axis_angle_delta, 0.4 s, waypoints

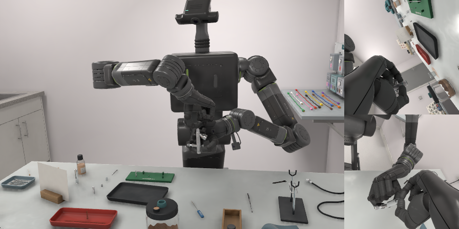R 439 -36 219, -2 4 -100, -61 79 5, 0, tips 18 38 106, 19 51 108, 7 44 67, -10 41 60, -21 41 55. L 446 -45 151, 91 -33 -24, 34 94 0, 0, tips 18 -35 106, 19 -55 108, 7 -45 63, -10 -43 56, -22 -42 51. Base. Camera 1378 -68 502, -97 -5 -24, -4 100 -4

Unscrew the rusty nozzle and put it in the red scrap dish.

right position: -0.2 0.0 0.0; rotation: -0.02 0.00 1.00 33.0; gripper: 0.0; thumb: 0.0 0.3 -0.2; index: 0.1 -0.4 -0.2; middle: 0.0 0.0 0.1; ring: 0.0 0.0 0.0; little: 0.0 0.0 0.0
left position: 0.0 0.1 0.0; rotation: -0.83 0.03 -0.55 0.1; thumb: 0.3 -2.1 -1.2; index: 0.5 2.0 -1.8; middle: 0.0 0.0 0.0; ring: 0.0 0.1 0.1; little: 0.1 0.0 0.0
